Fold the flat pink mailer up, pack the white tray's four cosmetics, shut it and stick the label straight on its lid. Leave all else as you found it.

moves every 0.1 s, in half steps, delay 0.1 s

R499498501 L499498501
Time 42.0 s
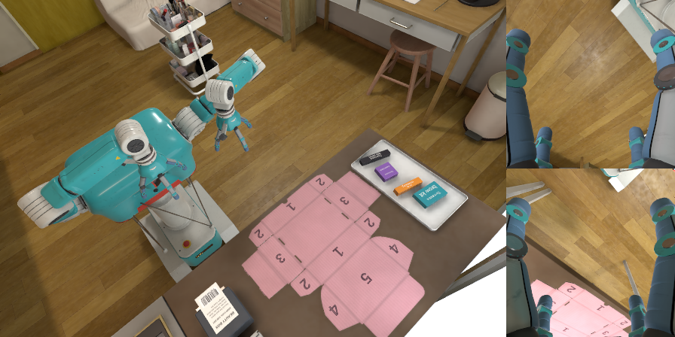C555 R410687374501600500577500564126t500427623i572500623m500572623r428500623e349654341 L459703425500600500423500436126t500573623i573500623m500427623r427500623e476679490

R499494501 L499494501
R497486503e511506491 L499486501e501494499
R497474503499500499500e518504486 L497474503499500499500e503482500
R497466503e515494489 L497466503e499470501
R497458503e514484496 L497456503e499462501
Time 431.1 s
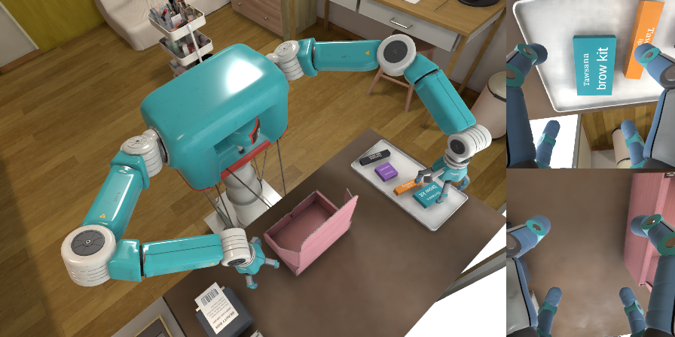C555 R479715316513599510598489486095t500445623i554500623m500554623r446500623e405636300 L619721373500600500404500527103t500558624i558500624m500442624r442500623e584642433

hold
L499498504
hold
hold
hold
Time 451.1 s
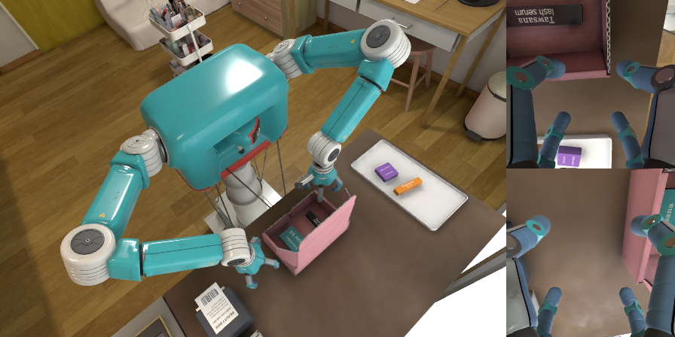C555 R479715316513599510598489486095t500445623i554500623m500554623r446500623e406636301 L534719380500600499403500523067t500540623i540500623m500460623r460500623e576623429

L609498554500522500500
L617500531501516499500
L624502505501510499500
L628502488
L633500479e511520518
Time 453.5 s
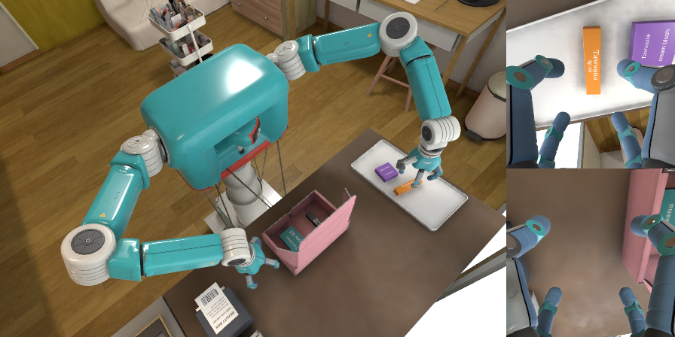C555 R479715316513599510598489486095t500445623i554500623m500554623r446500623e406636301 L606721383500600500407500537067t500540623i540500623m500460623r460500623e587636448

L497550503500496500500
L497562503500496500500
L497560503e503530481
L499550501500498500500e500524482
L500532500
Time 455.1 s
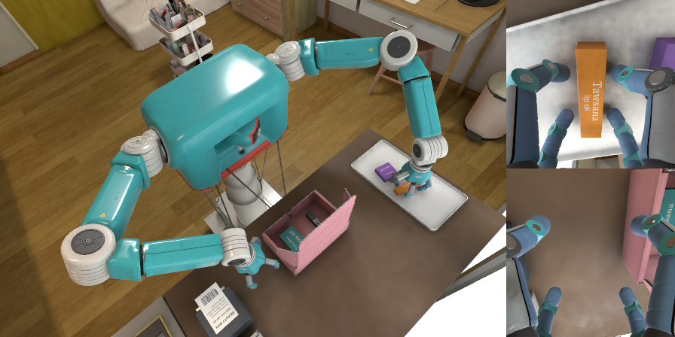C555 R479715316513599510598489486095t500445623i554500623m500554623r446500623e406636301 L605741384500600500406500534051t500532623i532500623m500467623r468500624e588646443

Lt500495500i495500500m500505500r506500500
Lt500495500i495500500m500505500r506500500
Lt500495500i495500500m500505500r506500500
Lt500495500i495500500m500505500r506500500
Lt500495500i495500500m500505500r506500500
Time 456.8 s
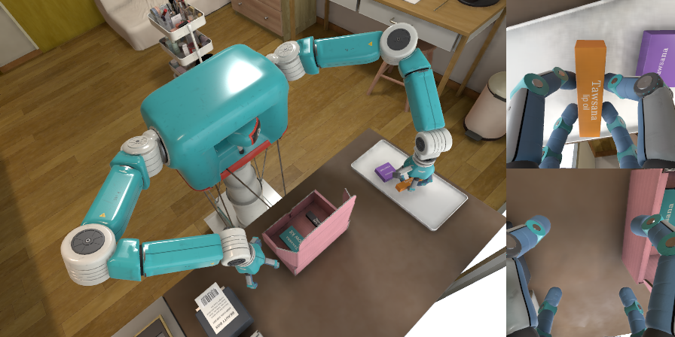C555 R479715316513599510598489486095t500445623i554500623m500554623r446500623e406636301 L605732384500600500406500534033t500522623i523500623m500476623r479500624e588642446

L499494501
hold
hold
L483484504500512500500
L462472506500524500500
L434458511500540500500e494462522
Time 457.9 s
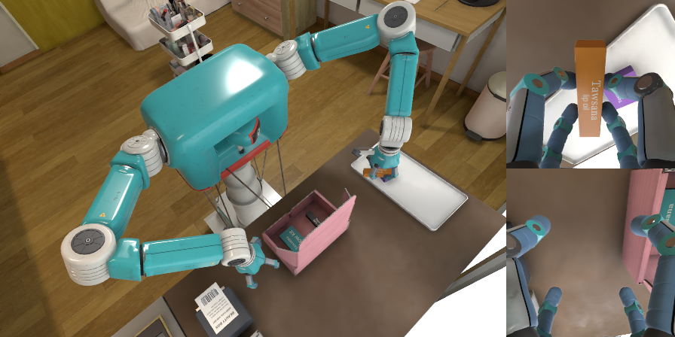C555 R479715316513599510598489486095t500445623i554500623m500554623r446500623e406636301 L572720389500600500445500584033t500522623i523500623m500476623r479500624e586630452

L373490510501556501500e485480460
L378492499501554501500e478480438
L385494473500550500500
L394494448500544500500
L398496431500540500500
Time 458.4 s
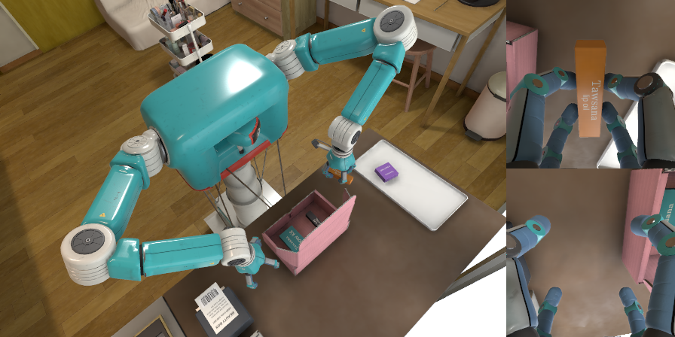C555 R479715316513599510598489486095t500445623i554500623m500554623r446500623e406636301 L539719384500600500491500600033t500522623i523500623m500476623r479500624e579627433

L407498420500534500500e443508393
L422500407500526500500e437516399
L441498394500516500500e440526411
L457502392500508500500e443532425
L470510398e447534437
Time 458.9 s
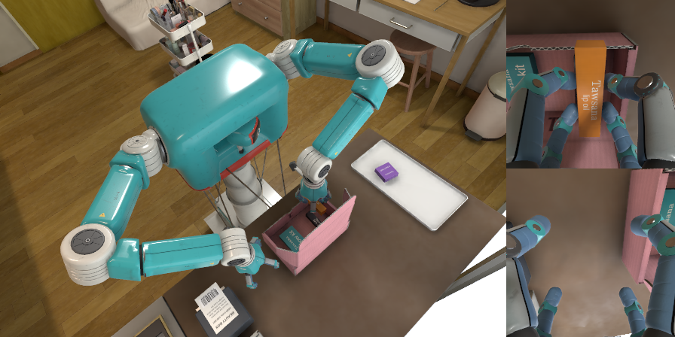C555 R479715316513599510598489486095t500445623i554500623m500554623r446500623e406636301 L520719358500600501513499599033t500522623i523500623m500476623r479500624e563632407

L483526426
L490542457
L498560482
L500570494
L500564500
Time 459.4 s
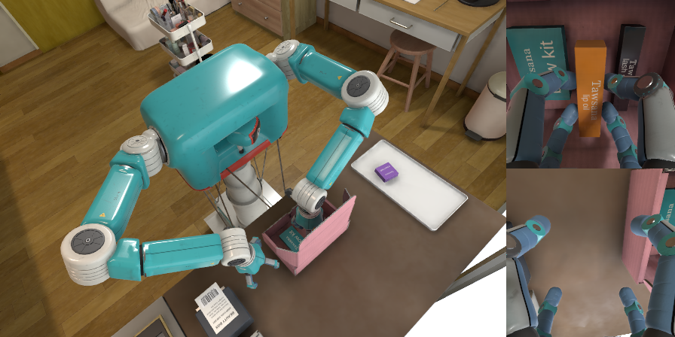C555 R479715316513599510598489486095t500445623i554500623m500554623r446500623e406636301 L517733346500600501513499599033t500522623i523500623m500476623r479500624e556644398

L499550501
L500530503
L501514501t500498499i497500499m500504499r505500498
L500504500t500499500i499500500m500501500r502500500
Lt500501500i501500500m500499500r499500500
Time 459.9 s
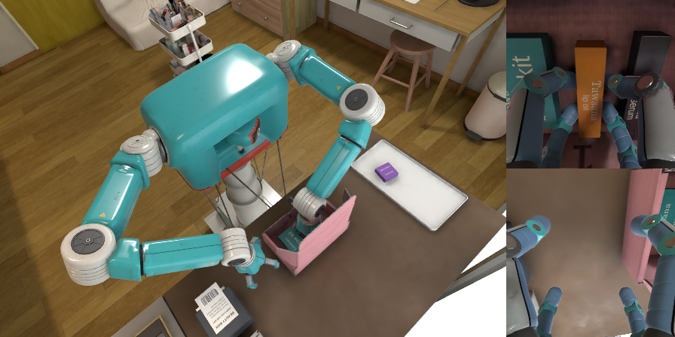C555 R479715316513599510598489486095t500445623i554500623m500554623r446500623e406635301 L517741346500600500513500599033t500522623i524500623m500476623r479500623e556649397

Lt500502500i502500500m500498500r498500500
Lt500504500i504500500m500496500r496500500
Lt500505500i505500500m500495500r495500500
Lt500505500i505500500m500494500r492500500
Li503500500m500497500r494500499
Lm500499500r497500499
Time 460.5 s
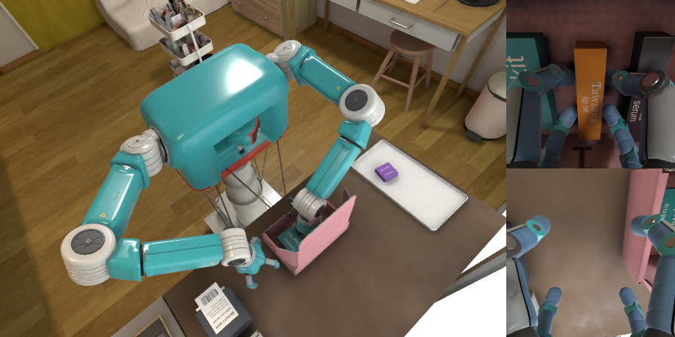C555 R479715316513599510598489486095t500445623i554500623m500554623r446500623e406636301 L517741346500600500513500599045t500529623i529500623m500470623r472500624e556650396

Lr499500500
hold
hold
Re500502500 L499478501e499480501
L499454504
L499426510
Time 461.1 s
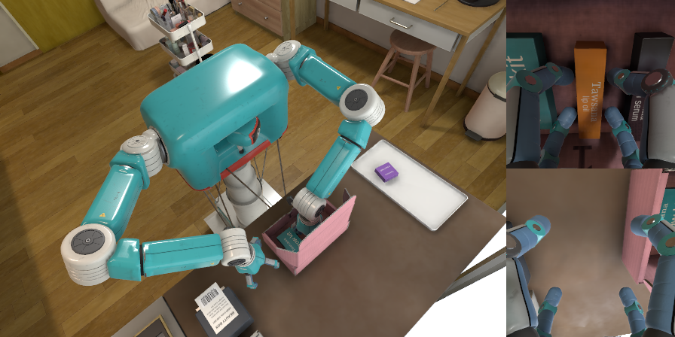C555 R479715316513599510598489486095t500445623i554500623m500554623r446500623e406636301 L517739346500600500513500599046t500529623i530500623m500470623r470500623e556646397

L503410521t500505500i505500500m500496500r496500500
L510422552t500513500i513500500m500487500r487500500
L519444581t500514500i514500500m500486500r486500500e543444554
L532468603e552452568
L544486614t500505500e557460580
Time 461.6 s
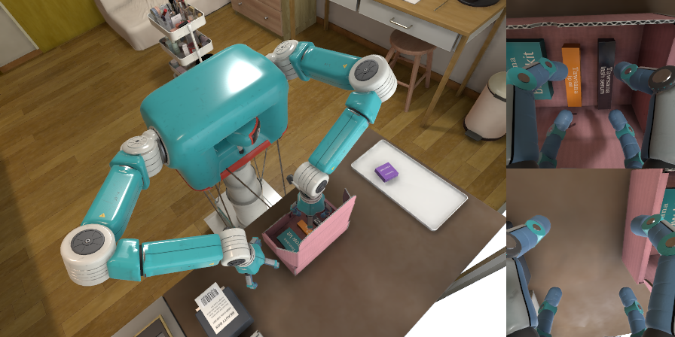C555 R479715316513599510598489486095t500445623i554500623m500554623r446500623e406636301 L520721357500600500513500599065t500540623i539500623m500461623r461500624e563633406

L562494611e563478591
L578494596501500501500e564486602
L593498585501498501500e559494611
L604498576501494501500e551500617
L610500560500484500500e539506612
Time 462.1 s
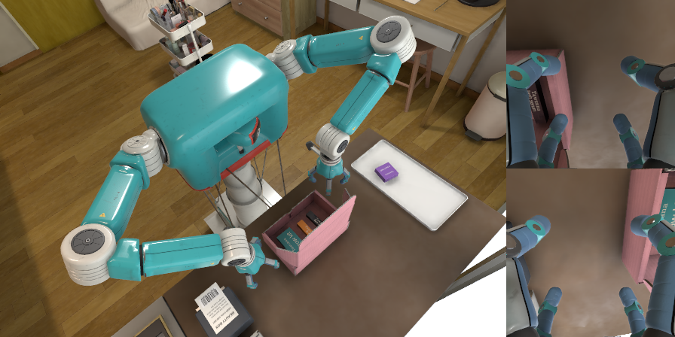C555 R479715316513599510598489486095t500445623i554500623m500554623r446500623e406636301 L539719384500600500512500599075t500544623i544500623m500456623r456500623e579627432

L616500547500472500500e529510603
L621502535500460500500e519514587
L626502527500454500500e511514566
L625504522500454500500
L612502519500458500500
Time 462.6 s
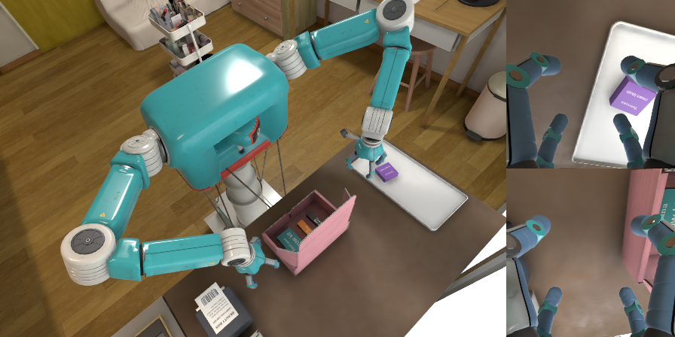C555 R479715316513599510598489486095t500445623i554500623m500554623r446500623e406636301 L576720397499600500479500598075t500544623i544500623m500456623r456500623e587631462

L583500515501468499500
L554498511501478499500
L524498506
hold
hold
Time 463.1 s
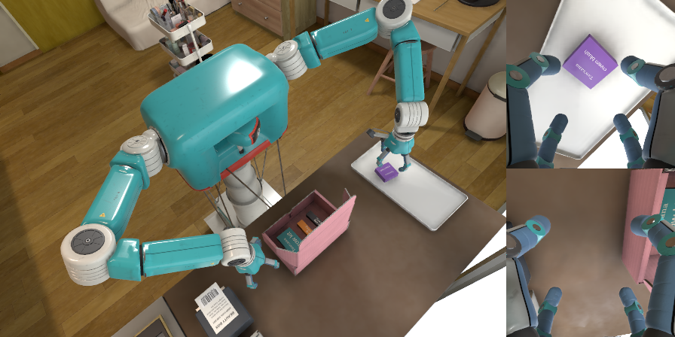C555 R479715316513599510598489486095t500445623i554500623m500554623r446500623e406636301 L592721400500600500458500591075t500544623i544500623m500456623r456500623e588633465

hold
hold
L500512500500498500500
L500528500
L500548500
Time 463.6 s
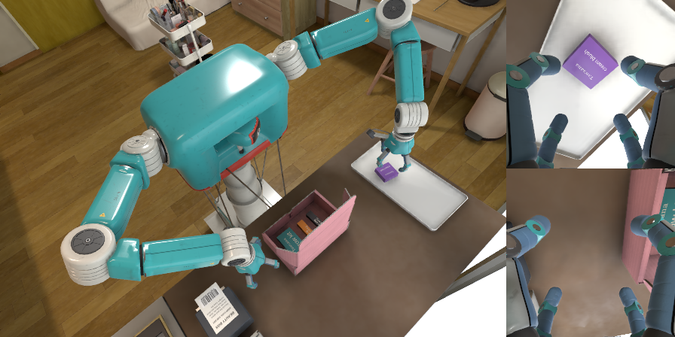C555 R479715316513599510598489486095t500445623i554500623m500554623r446500623e406636301 L592722400500600500458500591075t500544623i544500623m500456623r456500623e588633464

L499560499e507524474
L500558500e505522473
L499548501499498499500
L499534501
L499518501
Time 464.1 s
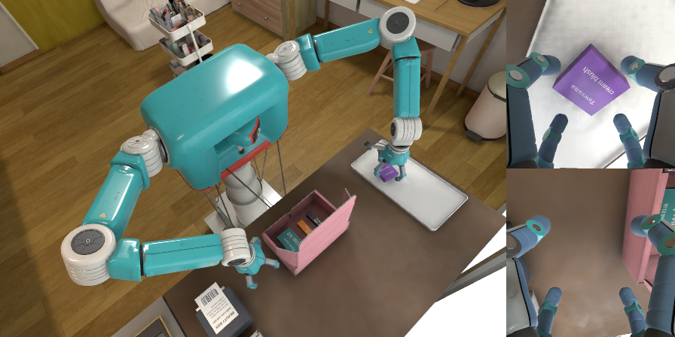C555 R479715316513599510598489486095t500445623i554500623m500554623r446500623e406636301 L592738399500600500457500590075t500544623i544500623m500456623r456500623e590640458

L499506501
hold
hold
Lt500496500i496500500m500504500r504500500
Lt500495500i495500500m500505500r505500500
Lt500495500i495500500m500505500
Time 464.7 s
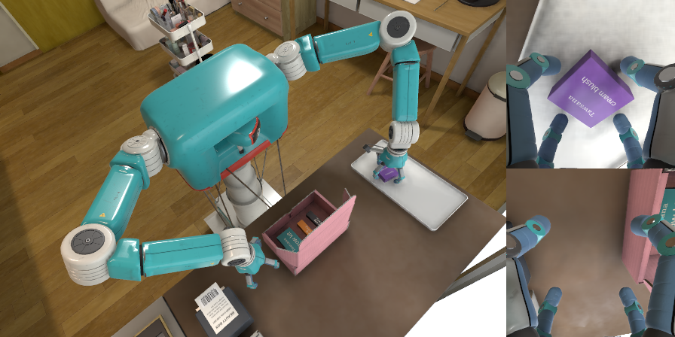C555 R479715316513599510598489486095t500445623i554500623m500554623r446500623e406636301 L592740399500600500457500590070t500542623i542500623m500458623r458500623e590641458

Lt500495500i495500500m500505500r505500500
Lt500495500i495500500m500505500r505500500
L500498500t500495500i495500500m500505500r505500500
Lt500495500i495500500m500505500r505500500
Lt500495500i495500500m500505500r506500500
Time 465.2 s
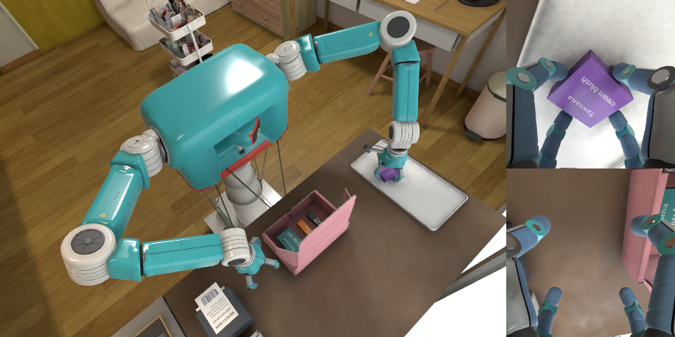C555 R479715316513599510598489486095t500445623i554500623m500554623r446500623e406636301 L592740399500600500457500590057t500535623i535500623m500465623r465500623e590641458

Lt500495500i495500500m500505500r506500500
Lt500501500i501500500m500505500r506500500
Lt500498499i497500499m500503499r504500499
Lt500496499i494500498m500505498r505500498
L499496501
L499488501i494500499
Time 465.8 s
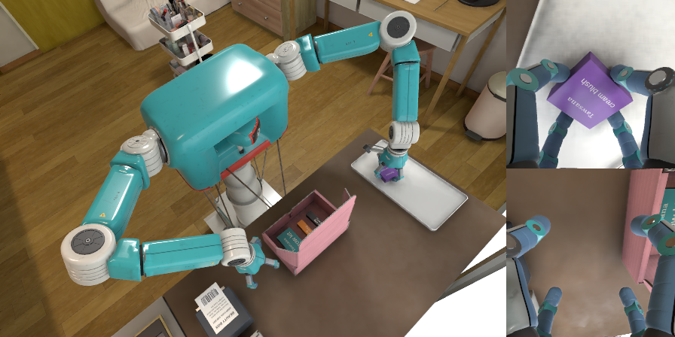C555 R479715316513599510598489486095t500445623i554500623m500554623r446500623e406636301 L592740399500600500457500590052t500533623i534500623m500467623r468500623e590641458

L499480501
L499468501
L499462501
L499466501
L499474501
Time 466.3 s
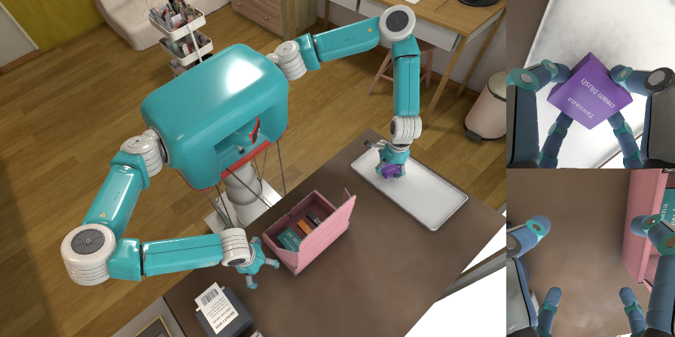C555 R479715316513599510598489486095t500445623i554500623m500554623r446500623e406636301 L592734399500600500457500590052t500533623i534500623m500467623r468500623e589638460

hold
L499494501
hold
hold
L486486498500498500500
L469472496
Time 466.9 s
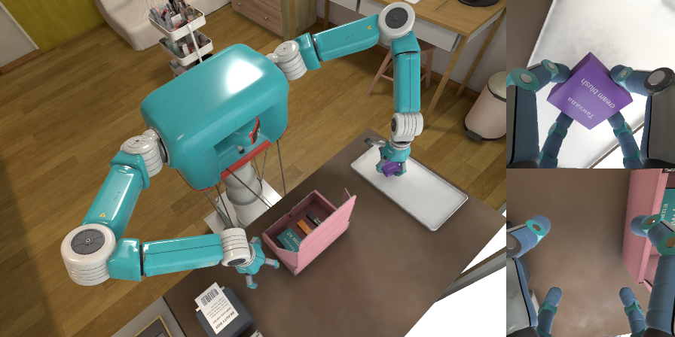C555 R479715316513599510598489486095t500445623i554500623m500554623r446500623e406636301 L591730399500600500456500590052t500533623i534500623m500467623r468500623e589636461

L444456491500496500500e491472495
L420452488500494500500e489466488
L399458485e489468477
L389472484500502500500e489476461
L384482480e487480443
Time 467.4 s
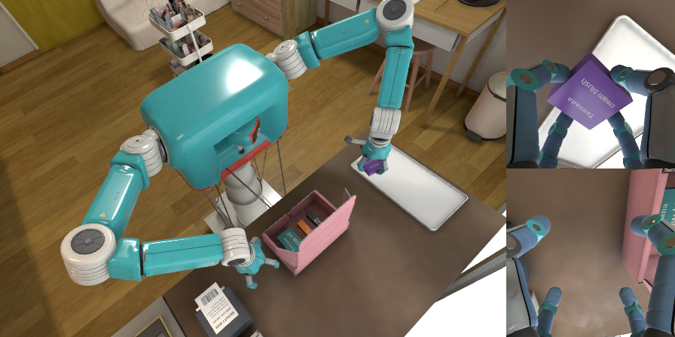C555 R479715316513599510598489486095t500445623i554500623m500554623r446500623e406636301 L572721396500600500454500589052t500533623i534500623m500467623r468500623e587630459

L382486473e481482425
L386490463500496500500e475488408
L394492451500490500500e466488400
L399494439500482500500t500496499i494501499m501504500r504501499e454492392
L404496431500478500500e445498393
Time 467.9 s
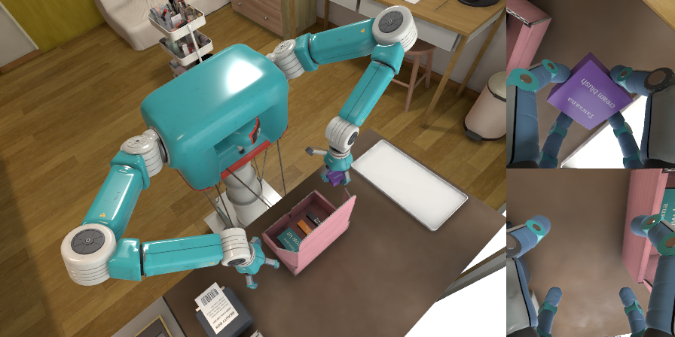C555 R479715316513599510598489486095t500445623i554500623m500554623r446500623e406636301 L538718383500600500449500586052t500533623i534500623m500467623r468500623e577625431

L410498423500480500500e440504399
L417498413499484501500e436512406
L428498404
L436500398499498499500
L440502396
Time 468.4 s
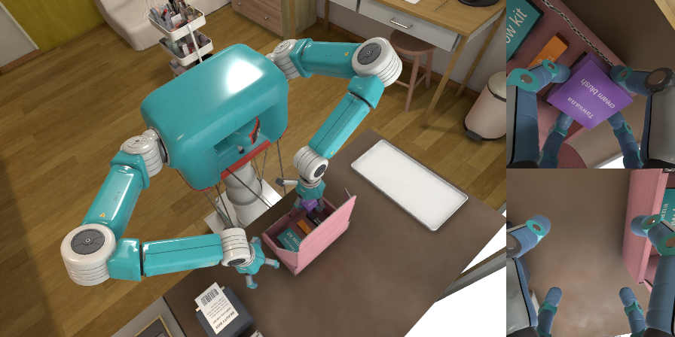C555 R479715316513599510598489486095t500445623i554500623m500554623r446500623e406636301 L517719361500600501439499579052t500533623i534500623m500467623r468500623e564627410

L443502401
L456512420i494501499m501505499r504501499e440538450
L470526444e454534464
L485544468e472534478
L495554488i494501499m501504499r504501499
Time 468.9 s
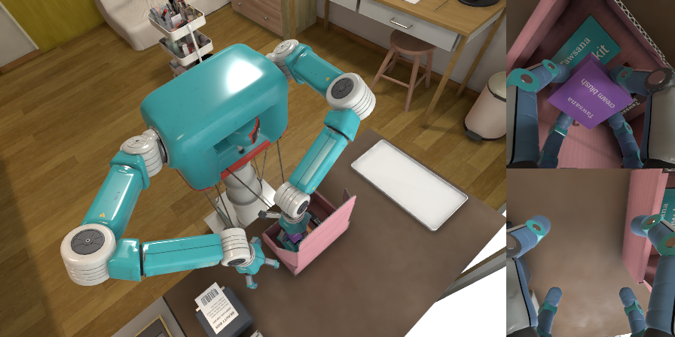C555 R479715316513599510598489486095t500445623i554500623m500554623r446500623e406636301 L505725340500600501439499579052t500533623i534500623m500467623r468500623e545640392

L500552500i494501499m501504499r504501499
L501540501i494501499m501504499r504501499
L499526501i494501499m501504499r504501499
L499514501t500497499i496501499m501503499r503501499
Lt500499500i499500500m500501500r501500500
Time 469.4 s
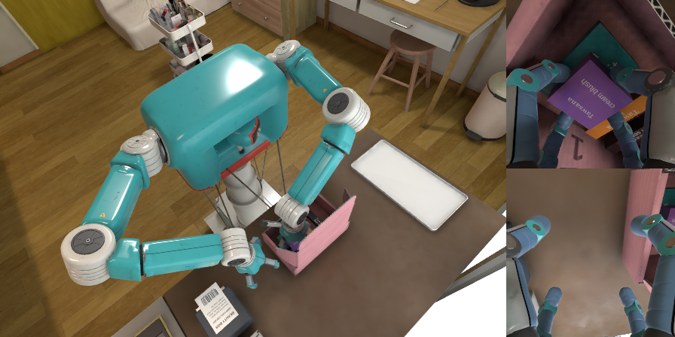C555 R479715316513599510598489486095t500445623i554500623m500554623r446500623e406636301 L505735339500600500439500579052t500533623i534500623m500467623r468500623e545646391

L501500501t500501500i501500500m500499500r499500500
Lt500502500i502500500m500498500r498500500
Lt500504500i503500500m500496500r496500500
Lt500505500i505500500m500495500r495500500
Lm500495500r495500500
Lt500503500r496500500
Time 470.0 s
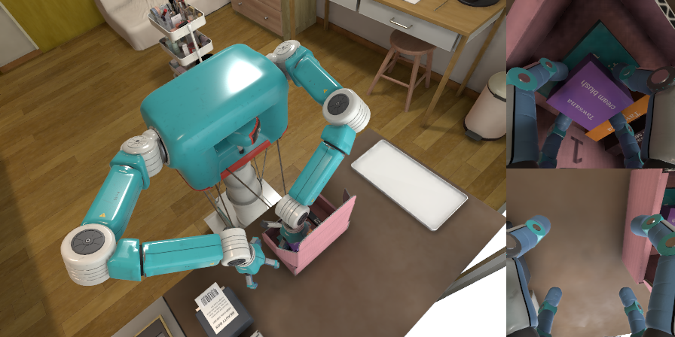C555 R479715316513599510598489486095t500445623i554500623m500554623r446500623e406636301 L505736339500600500439500579061t500537623i538500623m500463623r464500623e545647391

hold
hold
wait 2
L499480501
L499460504t500504500i504500500m500496500r496500500
L504440514t500513500i512500500m500487500r487500500
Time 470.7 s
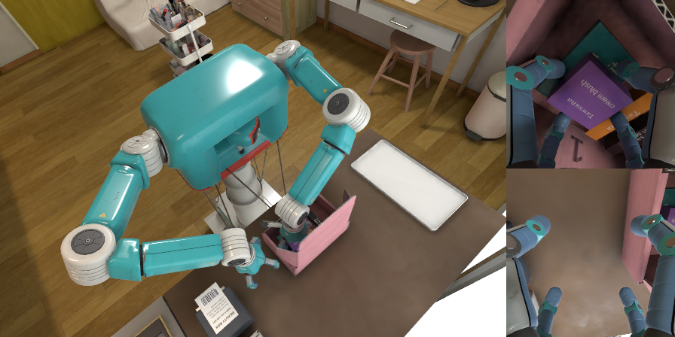C555 R479715316513599510598489486095t500445623i554500623m500554623r446500623e406636301 L505733339500600500439500579066t500539623i540500623m500460623r461500623e545644391

L512430529t500520500i520500500m500480500r479500500
L529442555t500526500i526500500m500474500r474500500e542444537
L542462580t500521500i524500499m500477499r477500499e555444552
L550478598m500485499r485500499e566452564
L556486606501498501500t500506499i507500499e568462571
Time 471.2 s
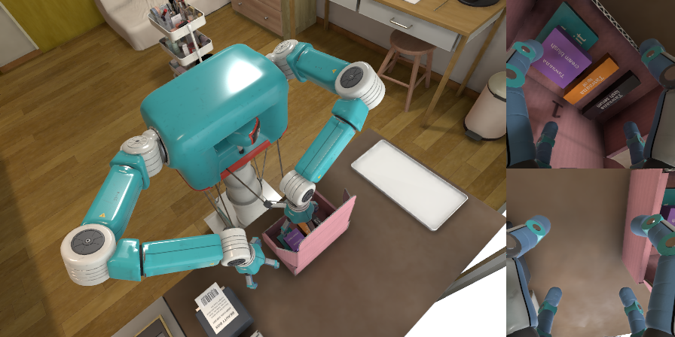C555 R479715316513599510598489486095t500445623i554500623m500554623r446500623e406636301 L511721350500600500439500579119t500567624i566500624m500434624r434500624e554633400

L563488604501490501500t500502500e567466578
L568486598500482500500e563470586
L575482588500468500500e559476593
L583478579501456501500e554478602
L585476567502450504500e547484606
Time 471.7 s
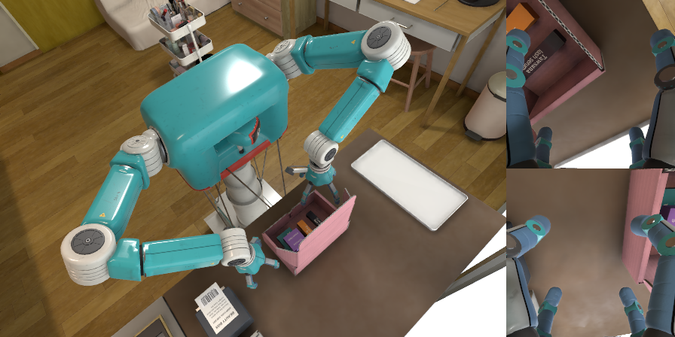C555 R479715316513599510598489486095t500445623i554500623m500554623r446500623e406636301 L530717377500600499428501570126t500573623i573500623m500427623r427500623e572623423

L582476552499446507500e539494604
L576474517498444517500
L564472479497446527500
L552472442494446537500
L545472419491444546500
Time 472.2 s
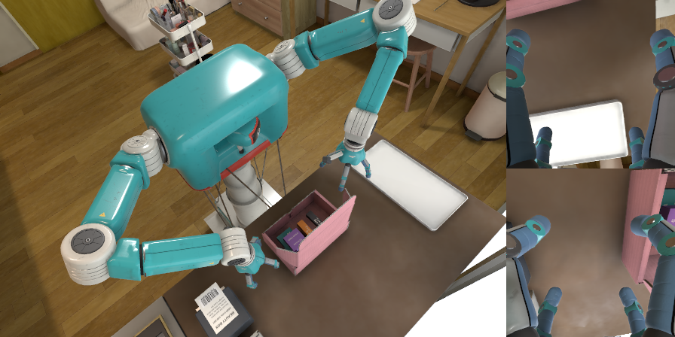C555 R479715316513599510598489486095t500445623i554500623m500554623r446500623e406636301 L553710383484599495403486521126t500572623i573500623m500427623r427500623e584625449

L541472411489446549500
L539470411487446548500
L535472416490448545500
L532474424491454540500
L525480442492464530500
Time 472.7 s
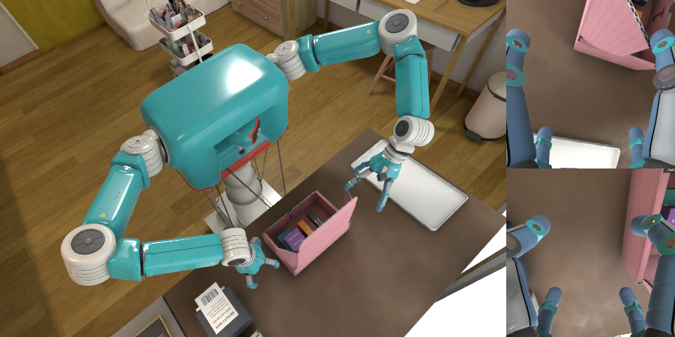C555 R479715316513599510598489486095t500445623i554500623m500554623r446500623e406636301 L562703361454584472417448481126t500572623i573500623m500427623r427500623e587635446

L515486462493476520500e507532498
L506492484e507528501
Le503512503
L499496501500500500500
hold
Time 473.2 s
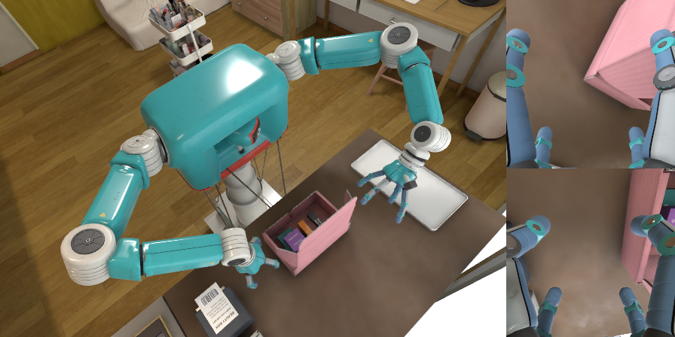C555 R479715316513599510598489486095t500445623i554500623m500554623r446500623e406636301 L566700352447574459432434469126t500572623i573500623m500427623r427500623e588643445

L497496500
R502502504 L491498495
R506508508 L482498490
R512518513 L470496479
R519524517 L461496471
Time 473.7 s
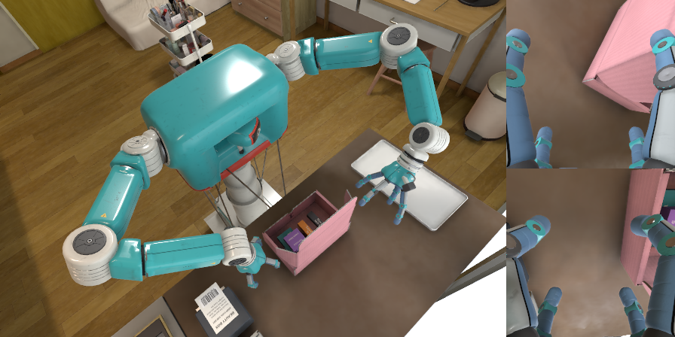C555 R480717317513599510598489486095t500445623i554500623m500554623r446500623e408637300 L564700350447574459432434468126t500572623i573500623m500427623r427500623e588643442

R519520517 L460494467
R518514516 L463494470
R515506516 L469494478499502499500
R514502515 L476496484
R513500512 L482496487497502497500
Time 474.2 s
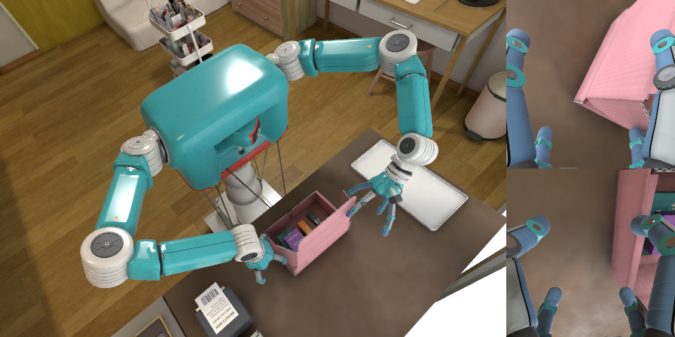C555 R485722321512599510598489486095t500445623i554500623m500554623r446500623e413639300 L555700342447574460431434469126t500572623i573500623m500427623r427500623e586642435

R510502509 L485496490
R506508505m500501500 L487496494499502499500r501500501e495494490
R500514503 L493496496r502500501e497496495
R499518501 L496496499e498498496
R497520500m500501500
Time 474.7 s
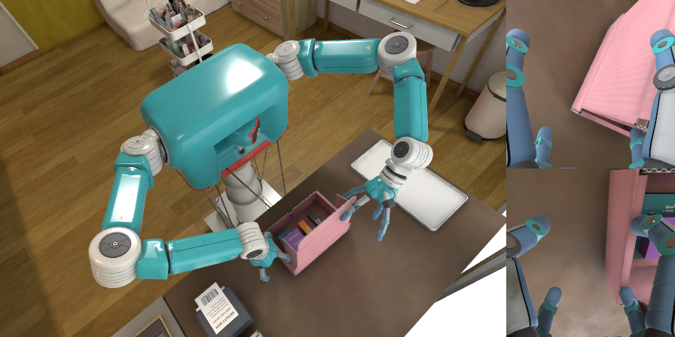C555 R487724323513599510598489486095t500445623i554500623m500554623r446500623e417640300 L551699339447575460430435471126t500572623i573500623m500427623r426500623e584641433

R494524500 Lr502500501
R494526500m500502501
R494526500
hold
Ri499500502
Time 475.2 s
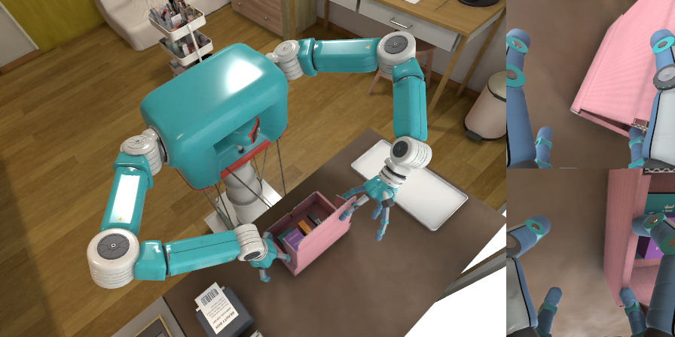C555 R487725323516598511598485486095t500445623i555500622m500554622r446500623e415642300 L551699340447575459430435472126t500572623i573500623m500427623r428500623e584641432

Rm500502502
R494524500496500510500
hold
Ri499500502 L501498496
Rm500503502
L501500496
Ri499500502
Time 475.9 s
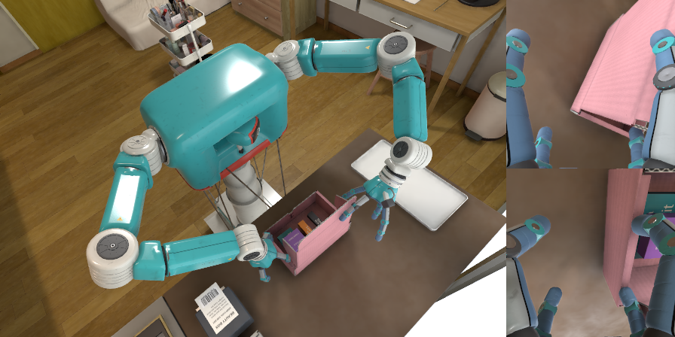C555 R487724323517598511598485487095t500445623i555500623m500554623r446500623e415642300 L551699339447575459430435471126t500572623i573500623m500427623r427500623e584641432

hold
Rm500504501 L501498499
L500498497497502500500
Rm500504500 L500496497496504499500
Ri499500502 L496496499496508496500
Rm500505500 L487496502493514493500
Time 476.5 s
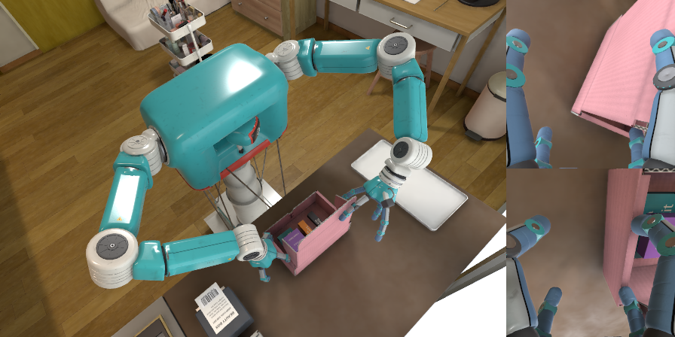C555 R487724323517598511598485486095t500445623i555500623m500554624r446500623e415642300 L551699339447574459429435474126t500572623i573500623m500427623r427500623e584642432

L481498507488518492500
L477502514488518492500
L474506517488518489500
L471510520488518489500t500501499r503500500
R496528502i498500501 L474512520488516492500r503500500
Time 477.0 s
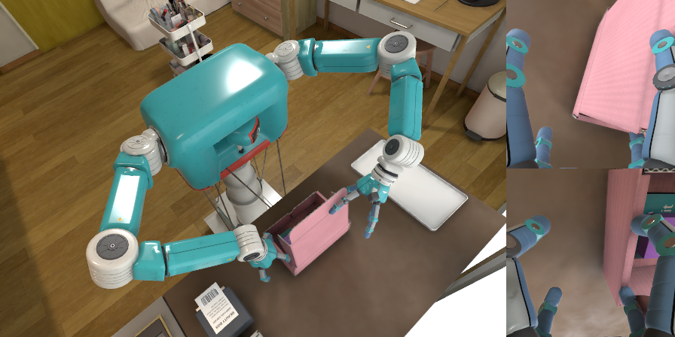C555 R487724323516598512598485487095t500445623i555500624m500554624r446500623e415642300 L546699342446574460422439491126t500572623i573500623m500427623r426500623e585642434

R496528502498500506500m500506500 L476512518490516494500r503500501
R494532500501502501500 L480512514491514492500r503500501e502498507
R494534500507502495500 L485508511493510493500r503500502e499492501
R494538500509502490500m500506500 L492504506t500500501r504500502e500496503
R494540500512502487500i499500501 L497502500499502499500t500500501
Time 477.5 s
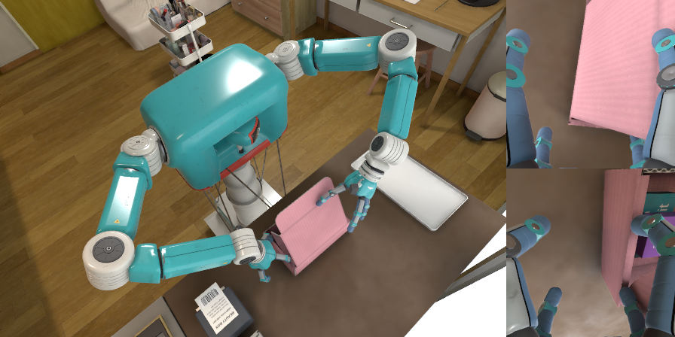C555 R487725323522596516597480485096t500445623i555500623m500554623r446500623e411644299 L540702347446574460417444507126t500573622i573500623m500427623r427500622e586642437

R495540503511502488500m500504500
R496536504507502493500i497500501
R498532506i495500502m500501500
R495526503498500506500i492500502m500499500 Lt500499500r505500502
Ri488500503m500497501
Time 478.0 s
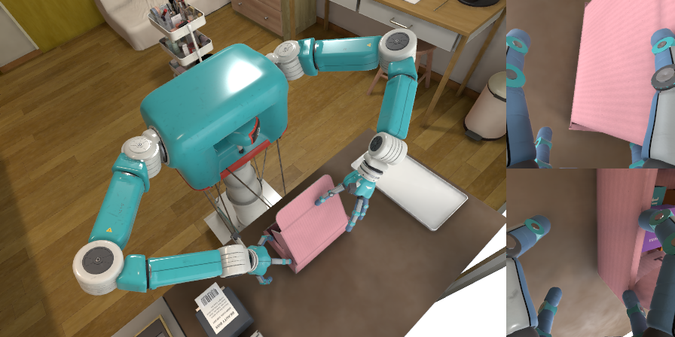C555 R488728323537589527592467480101t500445623i562500622m500560622r446500623e402650298 L539702347446574460417444508126t500573623i573500623m500427623r426500623e586642437

Ri487500503m500496501
Ri485500503m500495501
Ri483500503m500493502
Ri482500503m500493502 L500500503500500497500r505500502
Ri480500502m500492502 L498502509501500496500
Ri479500502m500491502 L497508519502500494500r505500502
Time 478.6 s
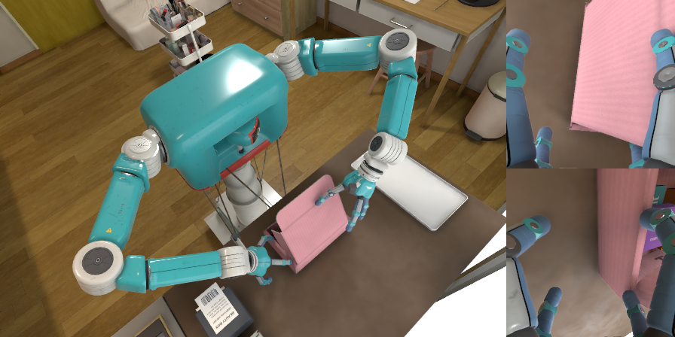C555 R488728323537589527592468479101t500445623i562500622m500560622r446500623e402651298 L539702347447575460417445508126t500573623i573500623m500427623r427500623e586641437

Ri477500502m500490502 L496512531505498491500t500499500r505500502
Ri476500502m500489502 L495512539508498488500
Ri475500501m500488501 L497516543509498487500
Ri473500501m500495500 L500518543512496487500r502500501
Ri472500501m500502499 L504522541515496486500r498500499
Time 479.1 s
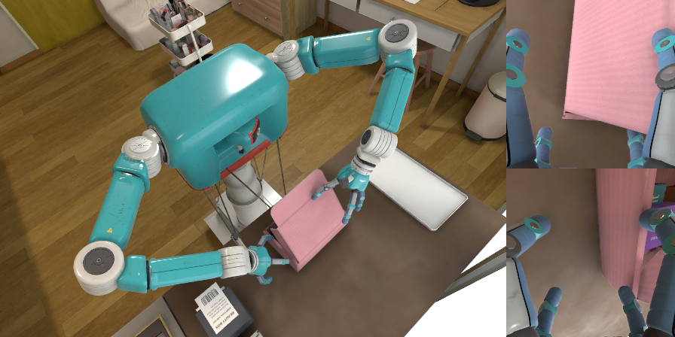C555 R488728323536589528593468480092t500445623i562500622m500551624r446500623e403651298 L538706355454581464413451504126t500574622i573500623m500427623r431500625e586637440

Ri471500501m500505499 L506524538515496484500r496500498
Ri470500501 L509526535516494482500t500495502e487466494
Ri469500501 L510526533516492482500t500492503
R494518500i468500500 L509524529513492482500t500493502
R496512502490498505500i467500500 L507524525512490481500t500494502
